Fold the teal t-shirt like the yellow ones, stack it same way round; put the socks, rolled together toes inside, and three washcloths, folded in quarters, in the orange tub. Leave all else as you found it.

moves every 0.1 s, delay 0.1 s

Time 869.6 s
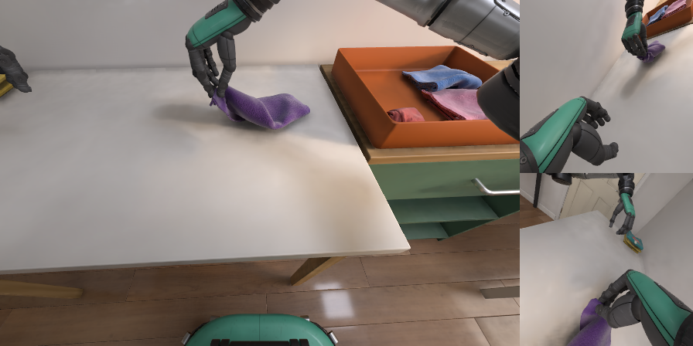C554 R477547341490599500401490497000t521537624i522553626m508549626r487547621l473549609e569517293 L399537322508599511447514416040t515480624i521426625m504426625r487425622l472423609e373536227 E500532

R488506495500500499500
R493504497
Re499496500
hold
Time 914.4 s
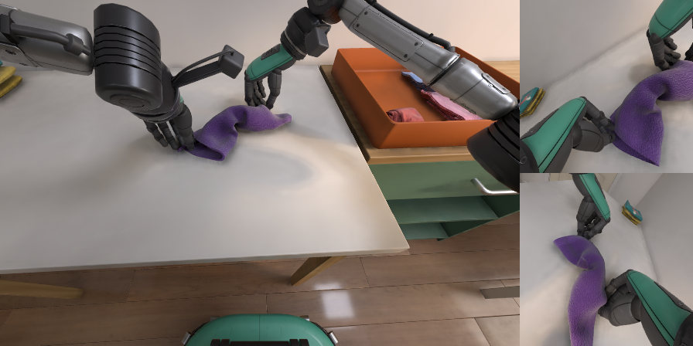C554 R502565352500600500401500514002t515538625i521563626m504549625r488548622l473550610e579533291 L463564325499600502545502411000t516462625i523448626m504446626r487453621l472450609e402487266 E500532

Rm501493496
hold
Rt504529484
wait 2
R501499501500501500500 L498498502500502500500
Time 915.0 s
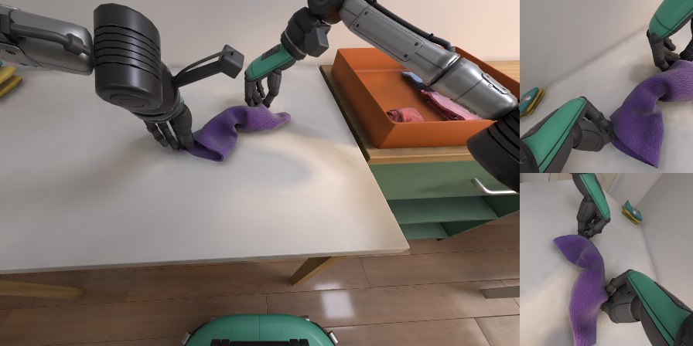C554 R502565352500600500401500514000t515547623i521563626m504545623r487550622l473552610e579533291 L463564325499600502545502411000t515462625i520449626m504447625r487453621l472451609e402487266 E500532

R501494501500503501500 L496494504500504501500e491506497
R501489501501504501500t504528484 L495490505501505501500e487510496
R501485501501504501500 L495486505501506500500e487509494
R501484500500504502500i498479492 L495485505501507500500
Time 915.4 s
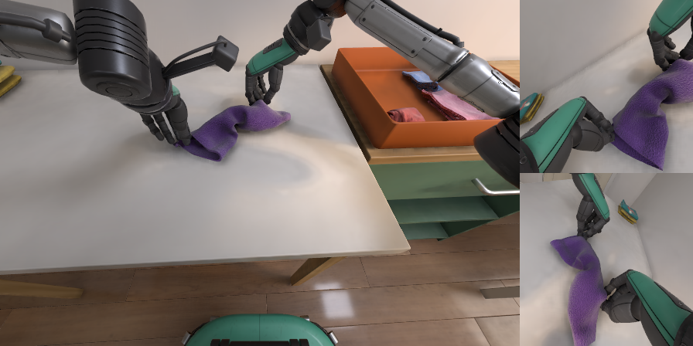C554 R502562352499600500402498517000t515548622i522563626m504545623r487550622l473552610e581532290 L462562326499600502540503409000t515462625i520449626m504447625r487453621l472451609e399489265 E500532

R502485500500504502500 L495486505502507501500
R502487501501504502500 L496489505501506501500
R501489501501503501500 L497490504501505500500
R500494500 L498494502
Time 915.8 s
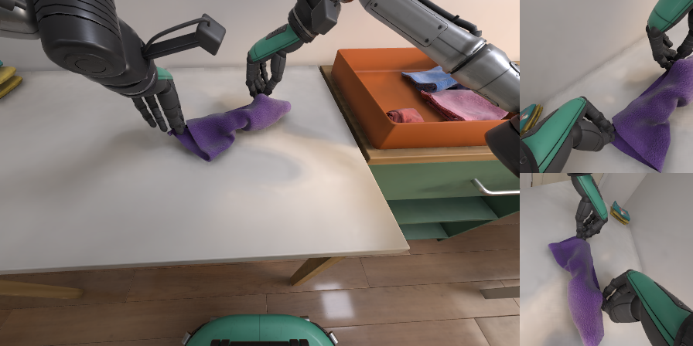C554 R503556353495600502403495524000t515548622i520563626m504545623r487550622l473552610e582531290 L460556329498600504530504405000t515462625i520449626m504447625r487453621l472451609e395490261 E500532

hold
hold
L500500500
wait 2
R501493499500502501500 L501494501501502501500
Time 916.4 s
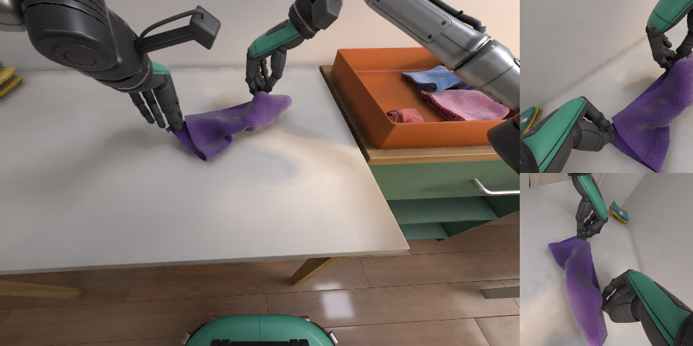C554 R503555353496600502403495524000t515548622i520563626m504545623r487550622l473552610e582530290 L459555329499600504529505404000t515462625i520449626m504447625r487453621l472451609e394491260 E500532

R502487499500504502500 L501487503502505501500
R503482498501504503500 L501482504502506500500
R504480497501504503500 L501480505503507500500
R504477496501505503500 L502478506503508501500
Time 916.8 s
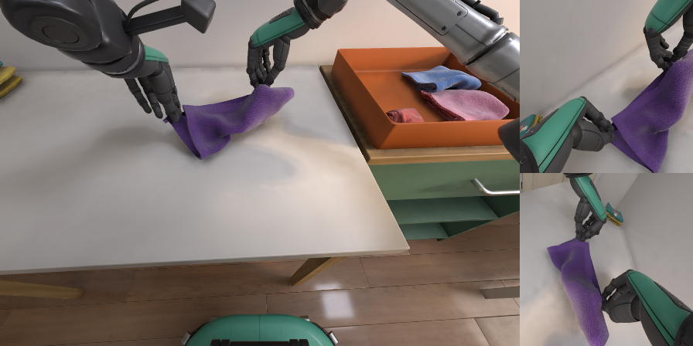C554 R504549353492600503404492529000t515548622i520563626m504545623r487550622l473552610e584529289 L460549331498600507522507403000t515462625i520449626m504447625r487453621l472451609e393490259 E500532

R504476496500505503500 L502476505504508501500
R505475495501505503500e509490496 L503475505504508500500
R506474494501506503500e512489494 L503474505504509500500
R506473493501506504500 L503473504505509500500
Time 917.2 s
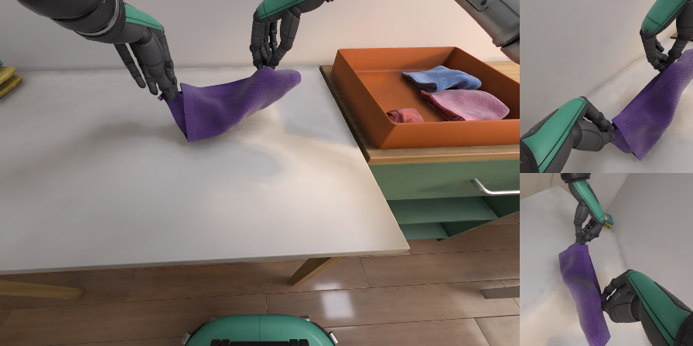C554 R506539351488599505407488536000t514548622i520563626m504546623r487550622l473552610e588526287 L461539333499599512510512401000t515462625i520449626m504447625r487453621l472451609e392489256 E500532

R507473491502506505500 L503473503505509500500
R508473490502506505500 L503472504505509500500
R509473489502506504500 L503472504505509500500
R509473488502506504500 L503474503505509499500
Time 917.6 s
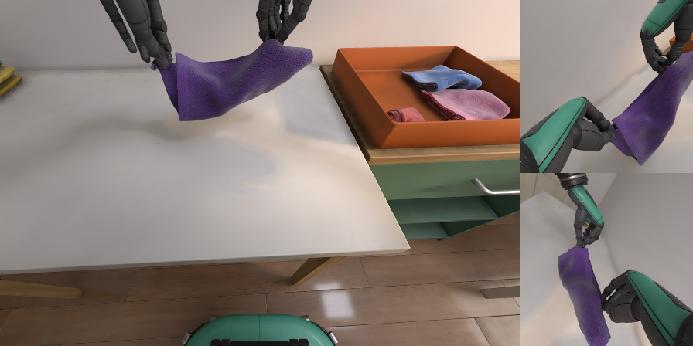C554 R508528348483598508412481543000t514548622i520563626m504546623r487550622l473552610e593522284 L462528335500598519498519402000t515461625i520449626m504447625r487453621l472451609e390489253 E500532

R508473487502506505500 L503473502506508499500
R506474488502504504500 L503474500505506500500
R505474489502503504500 L503474499504505500500
R504475490502503504500e506490494 L503476499504504499500e498500498
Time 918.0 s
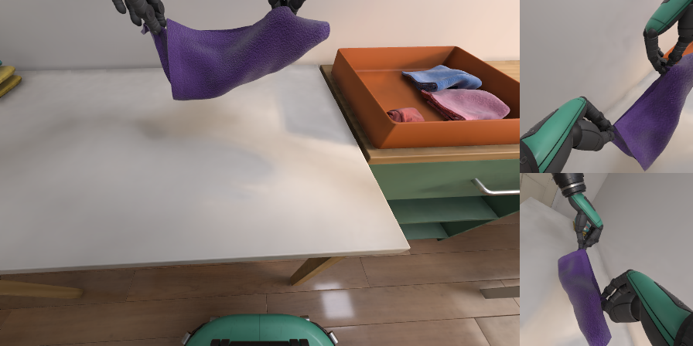C554 R511515342477596513417473549000t514548622i520563626m504546623r487550622l473552610e598520281 L464515336503596526486526405000t515460625i520449626m504448625r487453621l472451609e389488250 E500532

R503477491501503503500e506490494 L502477498504503499500e498501499
R502479491501502503500 L501479498504503499500
R503481492502502502500 L501481498503502499500
R503482494502501502500 L502482497502502499500
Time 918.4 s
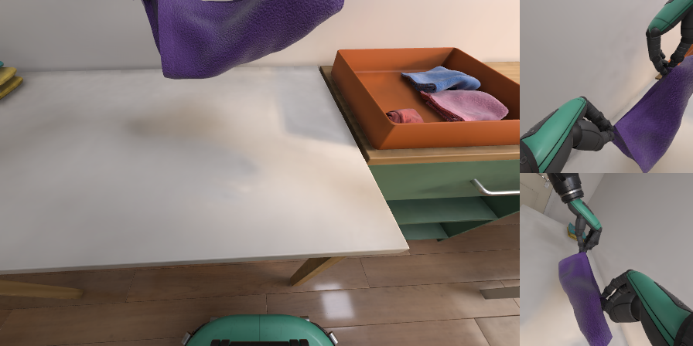C554 R513506339473595517420468551000t514548622i520564626m504546623r487550622l473552610e600517279 L465506336506595531482532407000t515460625i520449626m504448625r487453621l472451609e389488250 E500532

R501485494501501502500 L502485497502502500500
R500491496 L501491498
L500497500501500500500
hold
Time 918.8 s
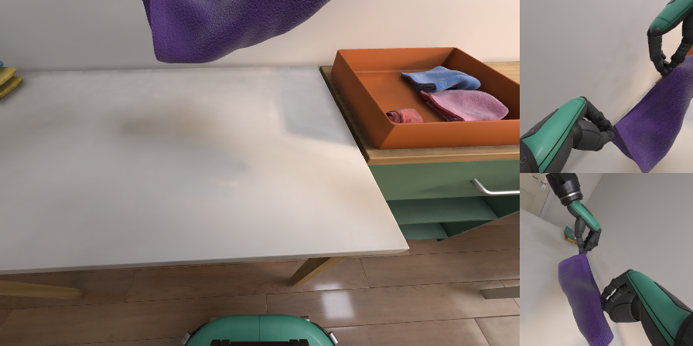C554 R513501337471594518422466552000t514548622i520564626m504546623r487550622l473552610e601515278 L465501335507594533480534408000t515460625i520449626m504448625r487453621l472451609e389487249 E500532

hold
L500500499
hold
hold
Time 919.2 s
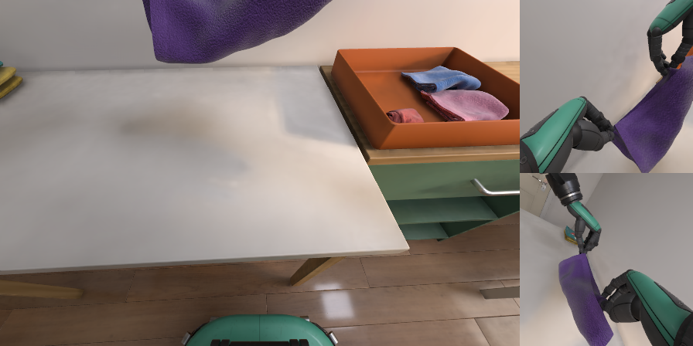C554 R513501337471594518422466552000t514548622i520564626m504546623r487550622l473552610e601515278 L465501335507594533480534408000t515460625i520449626m504448625r487453621l472451609e389487249 E500532

hold
hold
hold
hold
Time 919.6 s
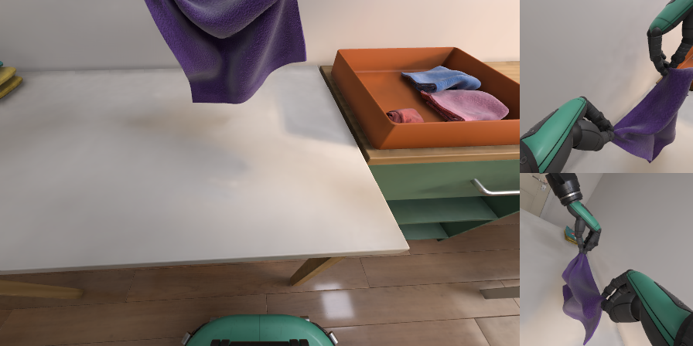C554 R513501337471594518422466552000t514548622i520564626m504546623r487550622l473552610e601515278 L465501335507594533480534408000t515460625i520449626m504448625r487453621l472451609e389487249 E500532

hold
hold
hold
hold
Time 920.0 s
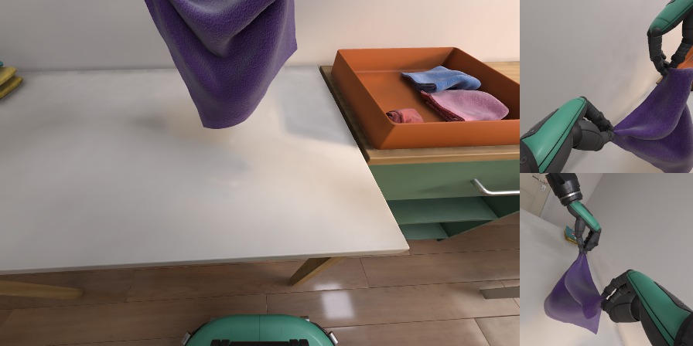C554 R513501337471594518422466552000t514548622i520564626m504546623r487550622l473552610e601515278 L465501335507594533480534408000t515460625i520449626m504448625r487453621l472451609e389487249 E500532

hold
hold
hold
hold
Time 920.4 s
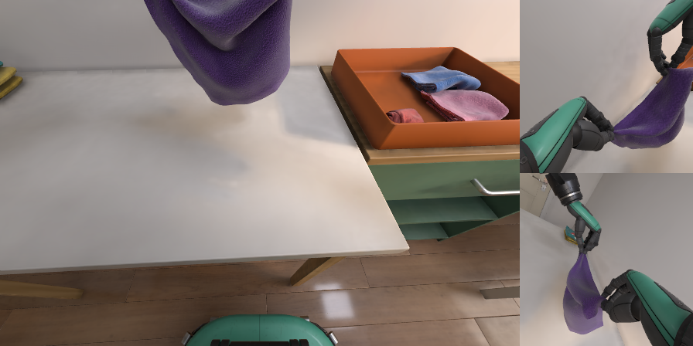C554 R513501337471594518422466552000t514548622i520564626m504546623r487550622l473552610e601515278 L465501335507594533480534408000t515460625i520449626m504448625r487453621l472451609e389487249 E500532

hold
hold
hold
hold
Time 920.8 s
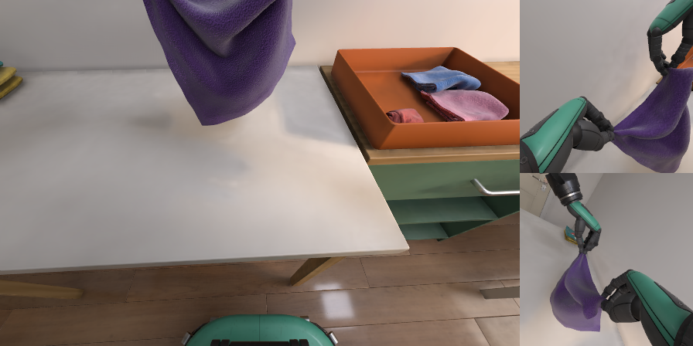C554 R513501337471594518422466552000t514548622i520564626m504546623r487550622l473552610e601515278 L465501335507594533480534408000t515460625i520449626m504448625r487453621l472451609e389487249 E500532

hold
hold
hold
hold
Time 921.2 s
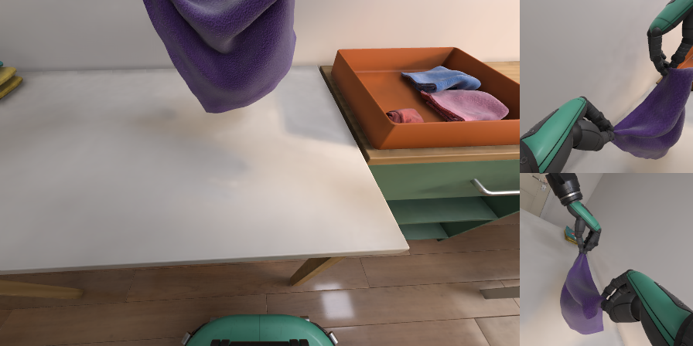C554 R513501337471594518422466552000t514548622i520564626m504546623r487550622l473552610e601515278 L465501335507594533480534408000t515460625i520449626m504448625r487453621l472451609e389487249 E500532

hold
hold
hold
hold
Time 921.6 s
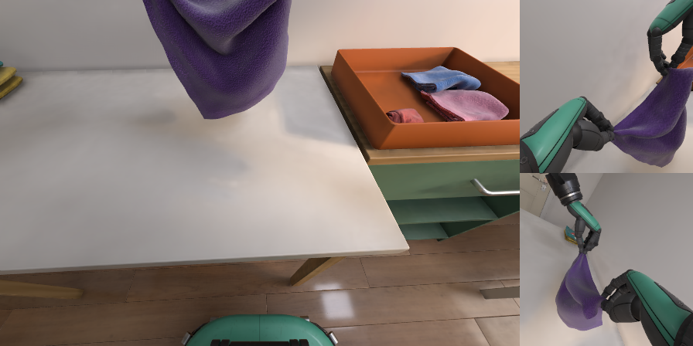C554 R513501337471594518422466552000t514548622i520564626m504546623r487550622l473552610e601515278 L465501335507594533480534408000t515460625i520449626m504448625r487453621l472451609e389487249 E500532

hold
hold
hold
hold
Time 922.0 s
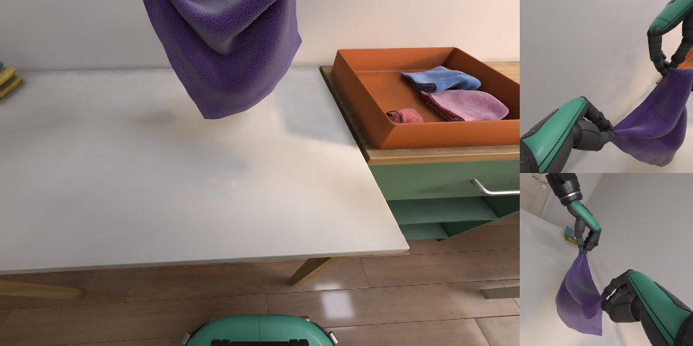C554 R513501337471594518422466552000t514548622i520564626m504546623r487550622l473552610e601515278 L465501335507594533480534408000t515460625i520449626m504448625r487453621l472451609e389487249 E500532

hold
hold
hold
hold
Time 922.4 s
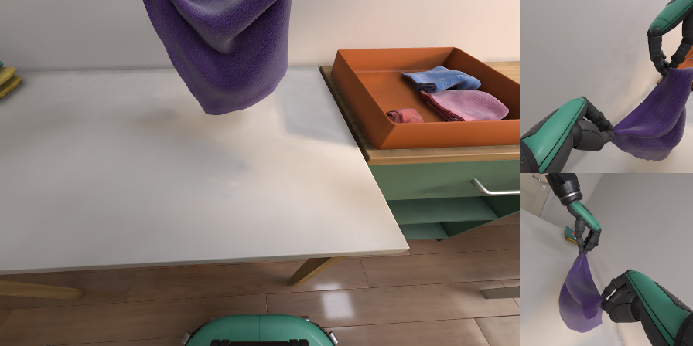C554 R513501337471594518422466552000t514548622i520564626m504546623r487550622l473552610e601515278 L465501335507594533480534408000t515460625i520449626m504448625r487453621l472451609e389487249 E500532

hold
hold
hold
hold
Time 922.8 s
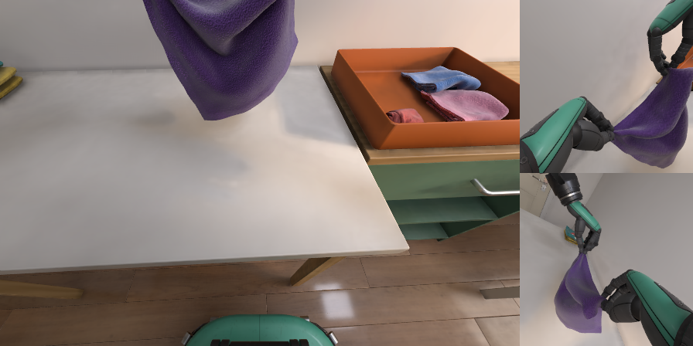C554 R513501337471594518422466552000t514548622i520564626m504546623r487550622l473552610e601515278 L465501335507594533480534408000t515460625i520449626m504448625r487453621l472451609e389487249 E500532

hold
hold
hold
hold
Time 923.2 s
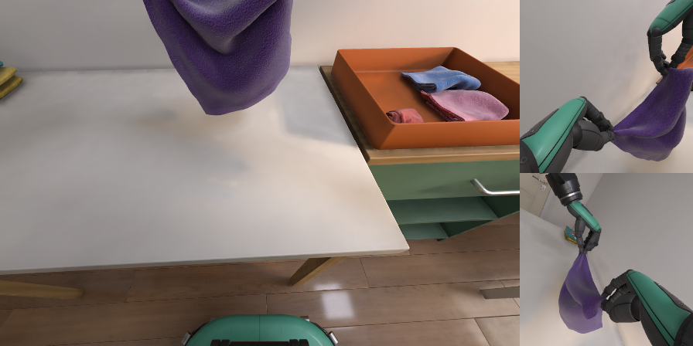C554 R513501337471594518422466552000t514548622i520564626m504546623r487550622l473552610e601515278 L465501335507594533480534408000t515460625i520449626m504448625r487453621l472451609e389487249 E500532

hold
hold
hold
hold
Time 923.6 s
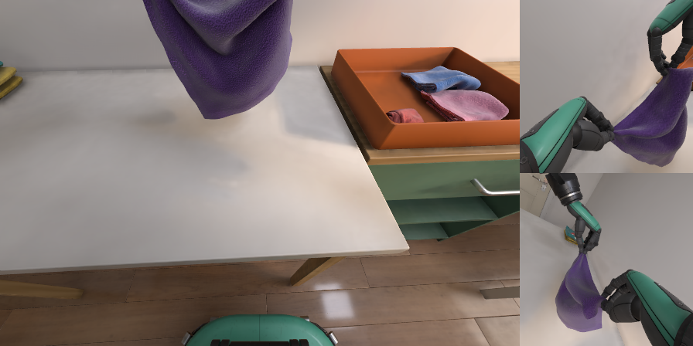C554 R513501337471594518422466552000t514548622i520564626m504546623r487550622l473552610e601515278 L465501335507594533480534408000t515460625i520449626m504448625r487453621l472451609e389487249 E500532

hold
hold
hold
hold
